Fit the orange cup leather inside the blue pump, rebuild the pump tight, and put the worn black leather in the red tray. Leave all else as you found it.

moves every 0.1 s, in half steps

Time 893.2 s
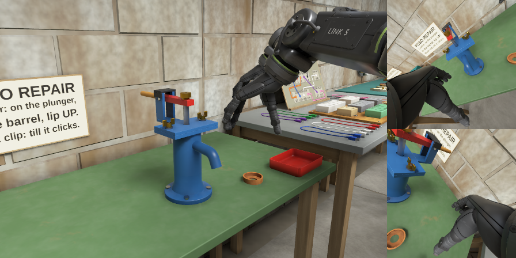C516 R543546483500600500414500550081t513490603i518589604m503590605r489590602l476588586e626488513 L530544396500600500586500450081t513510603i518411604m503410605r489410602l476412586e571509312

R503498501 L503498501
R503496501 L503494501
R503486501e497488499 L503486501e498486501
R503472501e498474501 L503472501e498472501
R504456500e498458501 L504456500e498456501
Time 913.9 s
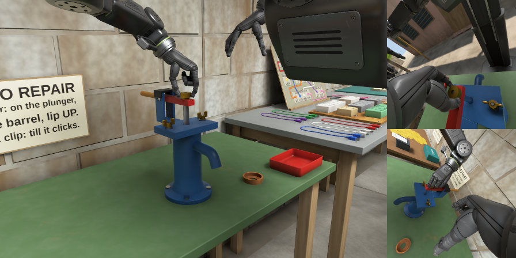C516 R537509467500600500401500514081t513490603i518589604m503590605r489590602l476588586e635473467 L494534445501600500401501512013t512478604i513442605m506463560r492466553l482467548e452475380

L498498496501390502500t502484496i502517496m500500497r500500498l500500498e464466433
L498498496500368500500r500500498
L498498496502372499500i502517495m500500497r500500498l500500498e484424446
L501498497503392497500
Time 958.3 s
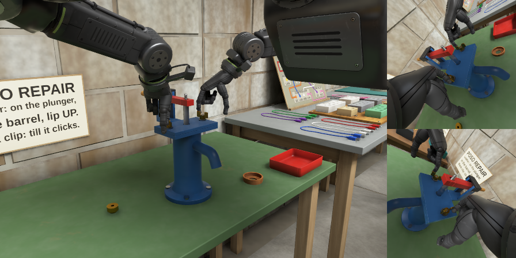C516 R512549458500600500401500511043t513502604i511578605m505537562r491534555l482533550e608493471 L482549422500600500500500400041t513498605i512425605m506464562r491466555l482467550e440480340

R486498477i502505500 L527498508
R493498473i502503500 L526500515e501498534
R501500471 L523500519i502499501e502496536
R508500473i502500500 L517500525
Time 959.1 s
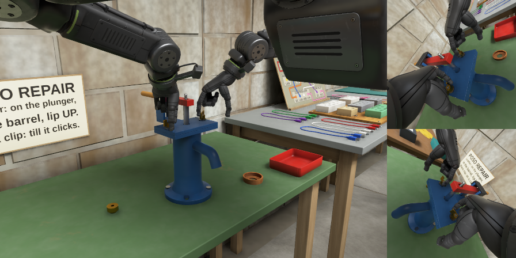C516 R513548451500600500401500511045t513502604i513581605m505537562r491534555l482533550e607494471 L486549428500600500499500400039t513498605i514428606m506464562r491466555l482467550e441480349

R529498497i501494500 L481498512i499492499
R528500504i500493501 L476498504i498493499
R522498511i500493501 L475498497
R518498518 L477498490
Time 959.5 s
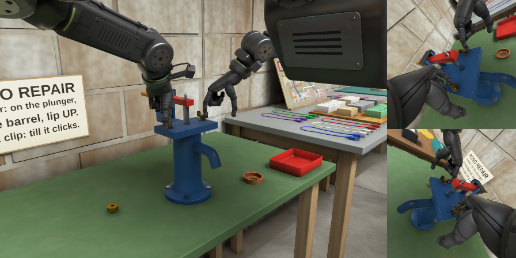C516 R517548451500600500401500511043t513502604i514578605m505537562r491534555l482533550e611493471 L482549430500600500499500400044t513498605i514420605m506464562r491466555l482467550e440479348

R512498523i499494501 L478498483i498499499
R504500526i499494501 L482498477i497501500
R496500528i498495500 L487498475
R489498526 L495500472i498504500
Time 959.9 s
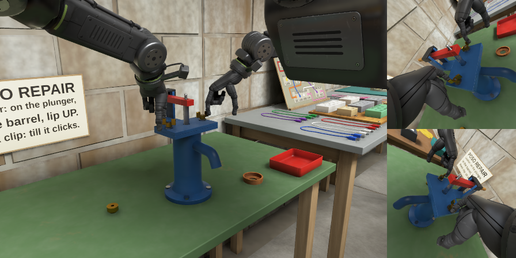C516 R518548455500600500401500511040t513502604i514572606m505537562r491534555l482533550e613492471 L479548426500600500499500400045t513498605i512417604m506464562r491466555l482467550e440479343

R483498522i497500500 L502500473i499506501
R478498515i497502500 L509500475i499507501
R475498508i498504500 L515498479i500508501
R475498502i498506499 L522498485i501508501
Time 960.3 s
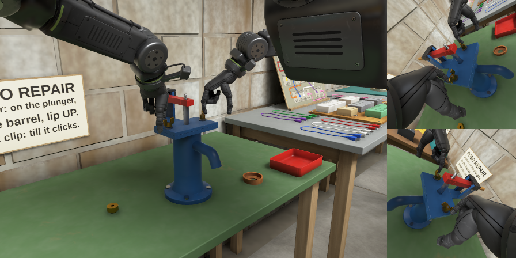C516 R515548458500600500401500511039t513502604i512570606m505537562r491534555l482533550e610492471 L480548423500600500499500400044t513498605i510419604m506464562r491466555l482467550e440479340

R476498495i499507499 L527498491i502508501
R479500487i499509499 L530500499i502507501
R485500478i500509499 L530500505i502506501
R491500473i501508499 L529500512
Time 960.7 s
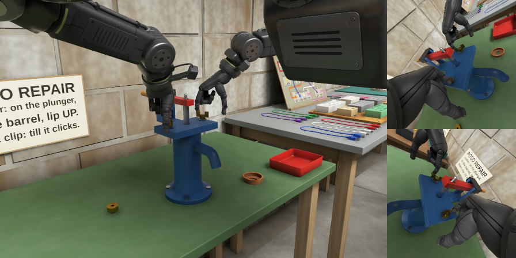C516 R511548456500600500401500511042t513502604i511577605m505537562r491534555l482533550e607493471 L484548423500600500500500400040t513498605i511427605m506464562r491466555l482467550e440480342

R499498470 L525498518i502502500
R506498472 L519498525i502499500e503496538
R513498473i502501500 L511498528i502497500e504496537
R519498477i503499501 L504498526i502494500e504496531
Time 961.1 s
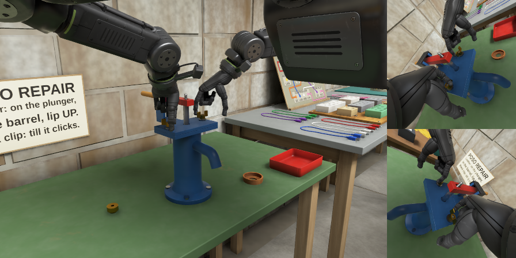C516 R511548452500600500401500511045t513502604i511582604m505537562r491534555l482533550e606494471 L486548426500600500500500400038t513498605i513431606m506464562r491466555l482467550e440480347

R525498481i503498501 L497498523i502492500e503492523
R527498487i503496501 L489498520i501491500e500494511
R527498493i502494501 L483498516i500491499e499494503
R527500502i501493501 L478498509i499492499e498494494
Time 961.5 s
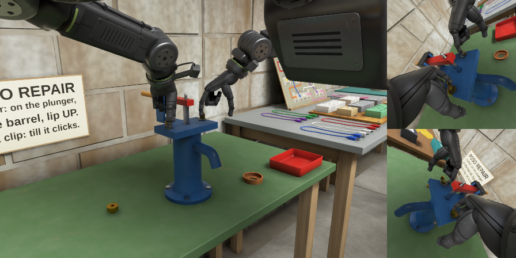C516 R515548450500600500401500511045t513502604i514582605m505537562r491534555l482533550e609494471 L484548429500600500499500400041t513498605i515425606m506464562r491466555l482467550e441479349

R525500509i500492502 L474498500i499493499
R521500515i500492502 L475498491i498495499
R515500515i499492501 L480500489
R509500511i499492500 Li498500500
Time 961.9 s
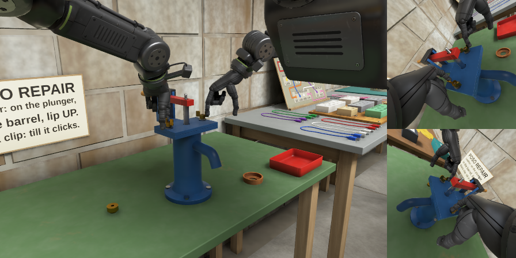C516 R518548452500600500401500511043t513502604i514577606m505537562r491534555l482533550e613493471 L480548429500600500499500400044t513498605i515418605m506464562r491466555l482467550e440479346

Ri498494500 Li497502500
L499498498i497504500
Ri498499500 Li497505500
Ri499501500 Li498505500
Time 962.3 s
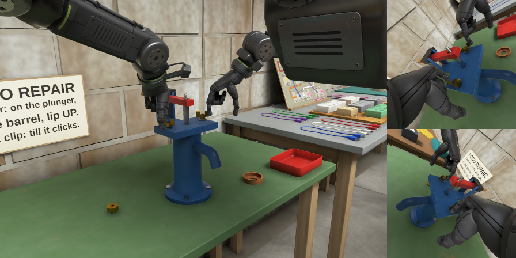C516 R519548453500600500401500511040t513502604i513572606m505537562r491534555l482533550e613493471 L480548428500600500499500400044t513498605i512420605m506464562r491466555l482467550e440478346

Ri499502500
Ri499503499 Li499505501
R499498503i499504499 L498498494
R498498512i498504499 L495498487
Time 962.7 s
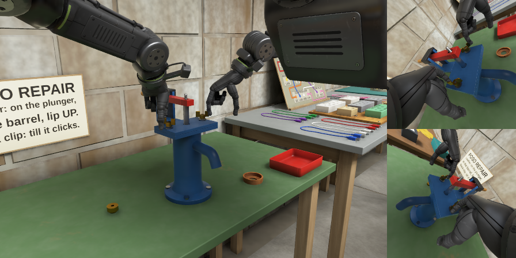C516 R519548453500600500401500511040t513502604i513573606m505537562r491534555l482533550e613493471 L480548428500600500499500400043t513498605i512422605m506464562r491466555l482467550e440478346

R495498519i498505499 L493500479i500505501
R490498523i498506499e488490503 L493500473
R485498521 L499500472
R479498517i499506499 L506498474i500506500
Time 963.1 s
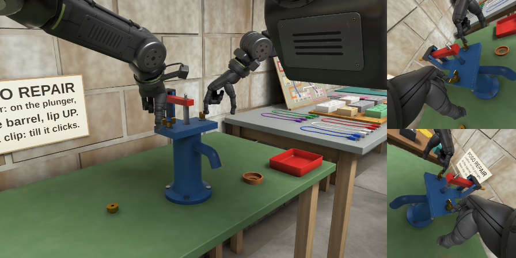C516 R517548457500600500401500511041t513502604i512574605m505537562r491534555l482533550e612492471 L479548424500600500499500400043t513498605i511422605m506464562r491466555l482467550e440479341

R477498512i499506499 L514498477i501506500
R474498504 L521498483i501506500
R475498497 L524500490
R478498488i500506500 L527500498
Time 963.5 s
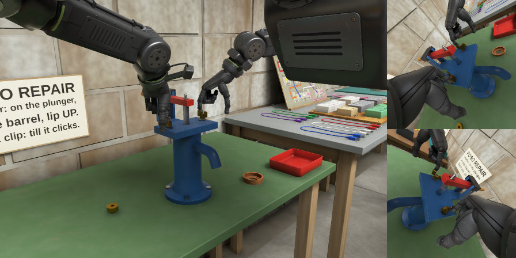C516 R513548458500600500401500511042t513502604i511576605m505537562r491534555l482533550e609492472 L481548422500600500499500400041t513498605i511425605m506464562r491466555l482467550e440479340

R482498482 L529498503i502503501
R488498477 L528498510i503502501
R496498474i501502500 L526498515i503500501
R504498472 L520500522
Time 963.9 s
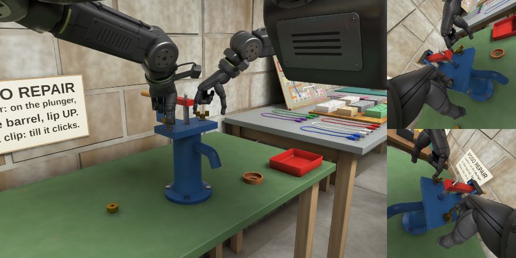C516 R510548454500600500401500511045t513502604i511581605m505537562r491534555l482533550e606492472 L485548424500600500500500400039t513498605i513429606m506464562r491466555l482467550e440480344

R511498474i502499500 L515500526i502496500e501494534
R517498473i502498500 L505498528i501494499
R523500477i503497500 L497498525i501493499
R526500485i502496501 L489498522i500492499
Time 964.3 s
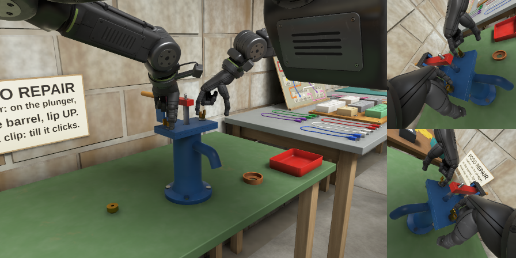C516 R513548451500600500401500511045t513502604i512582604m505537562r491534555l482533550e607493471 L486548428500600500499500400040t513498605i515428606m506464562r491466555l482467550e441480349

R529498490i502495501 L485498515i499492499
R527498498i501493501 L480498508i499493499
R526498505i501492501 L474498500i498494499
R522500512i500492501 L475498493
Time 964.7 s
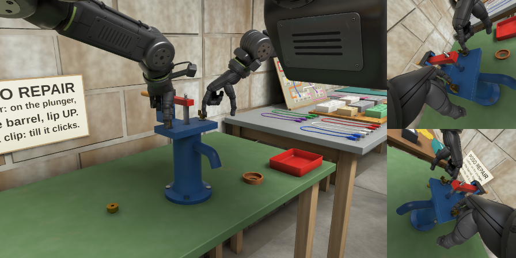C516 R517548450500600500401500511044t513502604i514579605m505537562r491534555l482533550e611493471 L482548430500600500499500400043t513498605i514421605m506464562r491466555l482467550e440479349

R517500519i500492501 L477498486
R510500524 L479500481i498500500
R502498525i499494500 L484500476i497502500
R495498526i498496500 L491498473i497503500
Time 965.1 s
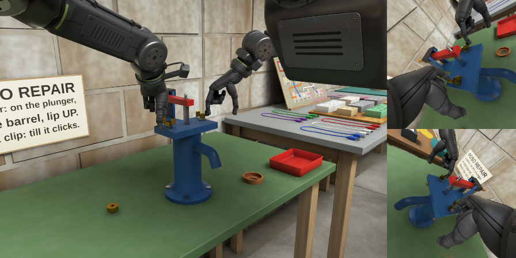C516 R518548454500600500401500511040t513502604i515573606m505537562r491534555l482533550e613492471 L479548427500600500499500400045t513498605i513418604m506464562r491466555l482467550e440479344

R488498524i498498500e488490503 L499498472i498505500
R482498520i497501500 L506498474i499506501
R477498514i498503500 L512500478i500507501
R476498505i499504500 L520500481i500508501
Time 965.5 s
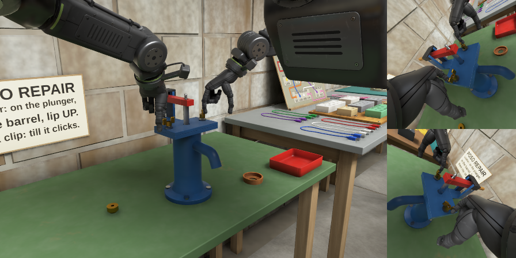C516 R515548458500600500401500511040t513502604i512573606m505537562r491534555l482533550e611491471 L479548423500600500499500400044t513498605i511419604m506464562r491466555l482467550e440479340

R476498499i501504500 L525498487i501508501
R479498491 L528498495i501503501
R481498486 L528498504i501499500
R486500482 L526500511i501498500
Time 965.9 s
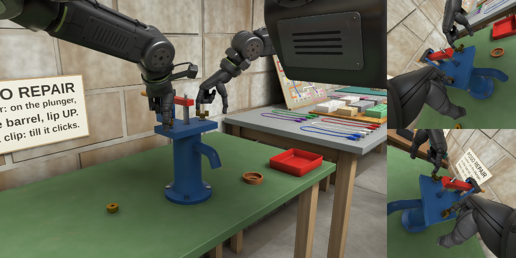C516 R511548457500600500401500511042t513502604i513576606m505537562r491534555l482533550e607492472 L484548422500600500499500400041t513498605i512425605m506464562r491466555l482467550e440480341

R493500477 L522500517
R502498473 L517500521i500499500e501494534
R508498473 L513498525e504496537
R511498478 L506498526e501492530
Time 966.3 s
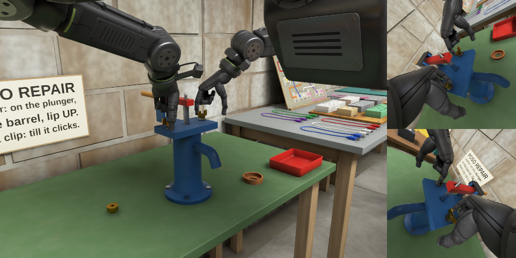C516 R511548453500600500401500511042t513502604i513576606m505537562r491534555l482533550e606493471 L486548426500600500499500400041t513498605i512424605m506464562r491466555l482467550e440480347

R512500482 L499498524e504498524
R512500487 L491498519e500496511
R503500492 L485498515
R489504500 L479498507
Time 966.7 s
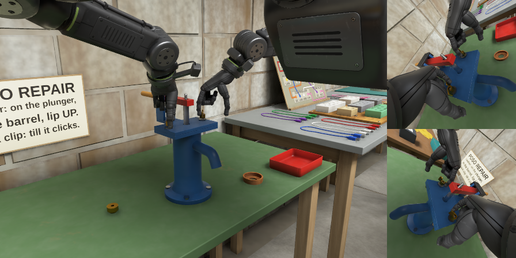C516 R512548451500600500401500511042t513502604i513576606m505537562r491534555l482533550e606493471 L485548430500600500499500400041t513498605i512424605m506464562r491466555l482467550e441479350

R477506507500502500500t500505500i500497500 L477500501
R471506514500506500500i500491500 L475500493
R473502518500510500500t500505500 L478500488
R477500518502512499500t500504500i500497500 L481498486
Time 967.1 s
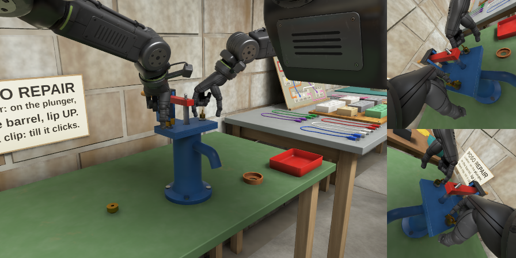C516 R507549454500600500401500515033t513507604i513568606m505537562r491534555l482533550e602494471 L480548429500600500499500400041t513498605i512424605m506464562r491466555l482467550e440479347

R484498513t500503500i500498500 L488498486
R490498508501506502500t500503500 L493498488
R497498503t500510499i500488498m500500499r500500499 L498500496
Rt500501500i500500499m500499500r501500500 L503502512
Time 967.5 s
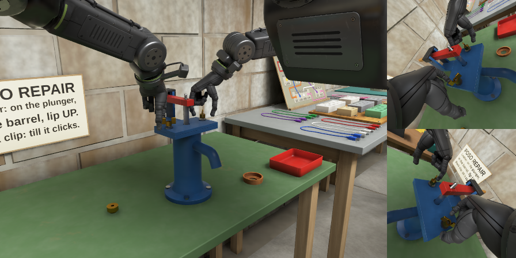C516 R505549455500600500402500518023t513514604i513562605m505537562r491534555l482533550e600494471 L479548427500600500499500400041t513498605i512424605m506464562r491466555l482467550e440478344

Rt500499500m500499500 L508504525500498500500t500496500i500505500
Rm500500501 L514504533500494500500
Rm500501500 L520504533500492500500i500505500
Rr499500500 L522502528500490500500t500497500i500505500
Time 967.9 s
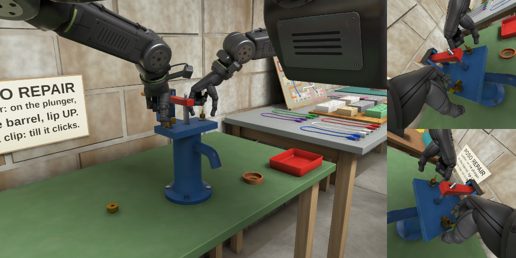C516 R505549455500600500402500518029t513511604i513567605m505536563r492534555l482533550e600494471 L480549432500600500502500400036t513494605i512429605m506464562r491466555l482467550e441479350

L519500520502490499500t500497500
L513498512t500497500
Lt500497500
Li500504500
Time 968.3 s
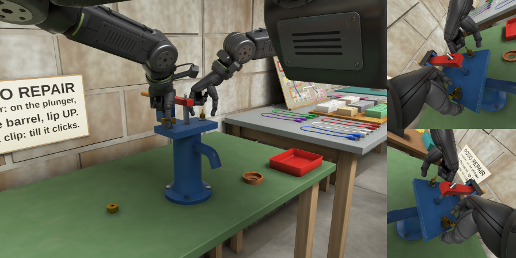C516 R505549455500600500402500518029t513511604i513568605m505537562r491534555l482533550e600494471 L483549435501600500506500400029t513490605i512434605m506464562r491466555l482467550e441481353

Lt500499500i500501500
Lt500499500i500499500
Rt500502500i500498500 Lt500498500i500503500
R502500499500492500500t500505500i500495500 L502498499500496500500t500495500i500505500
R502500499500484500500t500505500 L499500498500490500500i500505500
R502500499500480500500t500505500i500496500 L500500500500488500500t500495500i500504500
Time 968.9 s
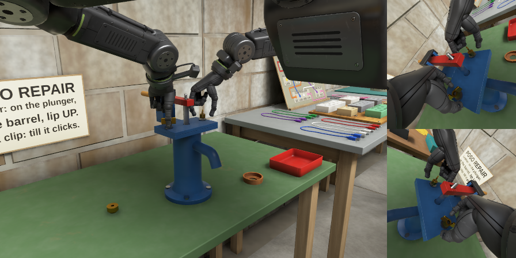C516 R505549455500600500401500513023t513515604i513563605m505537562r491534555l482533550e601494471 L482549435501600500509500400022t513486605i512438605m506464562r491466555l482467550e441481354

R502500499500482500500t500504500i500496500e497486503 L500502500499488503500t500495500e502498510
R502500499500488500500t500501500i500499500 L500500500t500499500i500502500
R502500499t500506499i500494499m500500499r500500499l501500499 L499500498500496500500t500494499i501508499r500500499l501500499
Rt500499500i500501500m500499500r501500500l501500500 L501498497500498500500t500498500i500501500r501500500l501500500
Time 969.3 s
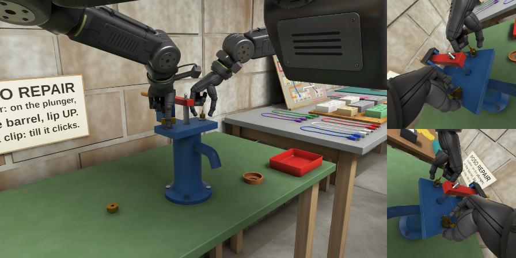C516 R505549455500600500400500506016t513520604i513559604m505537562r491534555l482533549e600492471 L482549435500600500514500401015t513481604i513444605m506464562r491466555l482467550e442481355

Rt500505499i500496500
Rt500499501i500501501m500500501r500500501 Lr500500501
Rt500503500i500498500m500501500r499500500 Lt500498500i500502500
Rt500500501i499500500 Lt500495500i500505500
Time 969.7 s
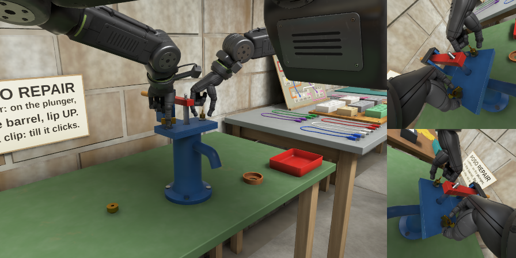C516 R505549455500600500400500506015t513521604i513559605m505537562r491534555l482533550e600492471 L482549435500600500514500401014t513480605i513443605m506464562r492466556l483467550e442481355

Rt500505500i500496500 Lt500494500i500505500
Lt500495500i500505500
Rt500505500i500496500 Lt500495500i501505500
Rt500504500i500496500 Lt500495500i501506500m499500501
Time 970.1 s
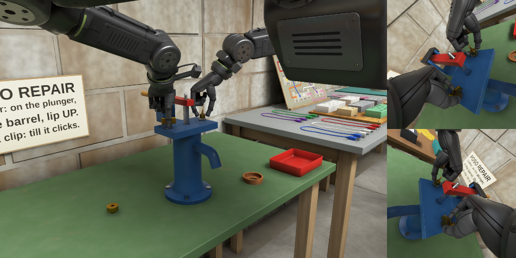C516 R505549455500600500400500506008t513526605i513555605m505537562r491534555l482533550e600492471 L482549435500600500514500401006t513474605i513448606m506464562r492466556l483467550e442481355

Rt500504500i500496500 Lt499500500
Rt499505500i500496500 Lt500495498i500505498r500500499
Rt500503499i500498499 L502500499t501490496i501509496m500500498r500500498l500500498
Rt501508497i501493497m500499499r500500499l500500499 Lt502485495i502512495r500500497
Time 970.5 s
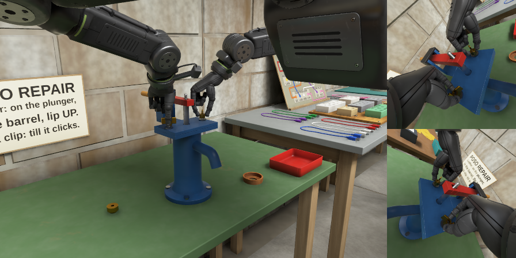C516 R505549455500600500400500506005t513527605i513553605m505537562r491534555l482533550e600492471 L482549435500600500514500401004t512473604i513450605m505463562r492466555l482467549e442481355

Rt501513495i502487495m500500497r500500497l500500498 Lm500500497l500500498
Rt501515495i502486496 Lt502486496i502512496m500500497r500500498l501500498
Ri502487496m500500497l501500498 Lr500500498
Rt502514495m500500497r500500498l501500498 Li502513495m500500497r500500498l500500498
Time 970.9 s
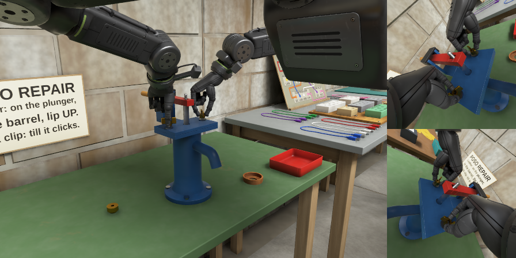C516 R505549455500600500400500506003t512529604i513551605m506537559r491534553l482533547e601492471 L482549435500600500514500401003t512472604i513451605m505463559r492467552l483467547e442481355

Rt503514495r500500498 Lr500500498l500500498
Rm500500497r500500498l500500498 Lt503486495m500500497r500500498
Lr500500498l500500498
Rm500500498r500500498l500500498 Lm500500498r500499498l500499498
Rm500500498r500501498 Lm500500498
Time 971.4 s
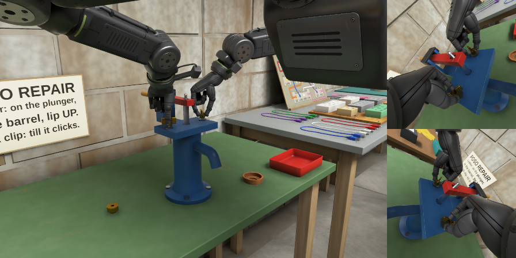C516 R505549455500600500400500506003t512529604i513551605m506537555r492533550l482533545e601492471 L482549435500600500514500401003t512472604i513451605m505463555r492467549l482467544e442481355

R502492499 L504490498
R502476499 L504476498
R509462501m500501498r500501499l500501499 L500462494m500499499r500499499l500499499
R522456506 L494456485
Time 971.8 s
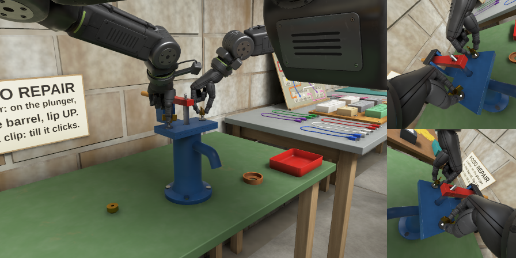C516 R505547455500600500400500506003t512529604i513551605m506537554r492534549l482533544e601491472 L482547435500600500514500401003t513472604i513451605m505463554r492466548l482466543e441479354

R542462517 L480462467
R569476530500498500500 L465476441
R590492541r500501499l500501499 L449490419r499499499
R606504543 L443504404e496496380
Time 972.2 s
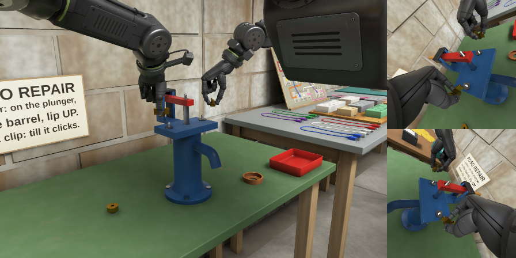C516 R515542460500600500400500506004t512529604i513552605m506538552r492535548l482535543e612488472 L476542427500600500514500401003t514472604i513451605m505462553r492465547l482465542e440477342

R611520539 L443526409
R608540531500504500500 L450556425500502500500
R601564519499506498500 L462584449500504500500
R588582509499506498500e569516474 L474604474498506501500
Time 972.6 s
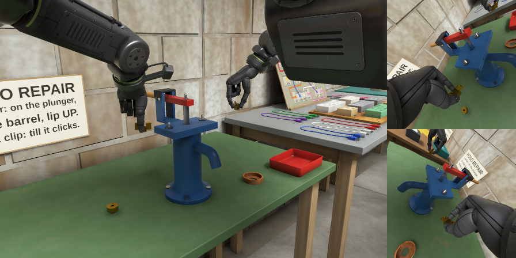C516 R533547466499600500400499507004t512529604i513552605m506538552r492536547l481535542e630488468 L468550414500600501513501401003t514472604i513451605m505462553r491464547l482465542e441479326

R580594500499506498500e554524473 L485614491
R575600493502506499500e546524475 L492620501498504501500
R573602489502508499500 L495620504500504500500
R571602488500508500500 L495620504500506500500
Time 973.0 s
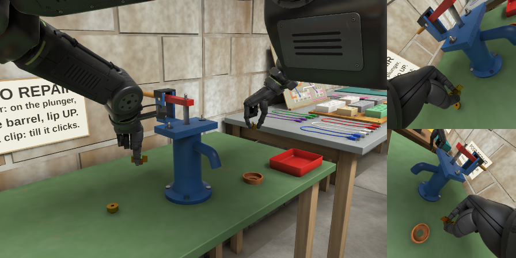C516 R546564466500600500401500511004t512529604i513552605m506538552r492536547l481535542e639492463 L465570413500600500510500401003t514472604i513451605m505462553r491464547l482465542e441487331

R570602486500506500500 L495618504
R570604486500506500500 L496614506502504499500e513564542
R571602488500506500500 L498604505503504501500
R569600489499506498500t503513495 L500584504
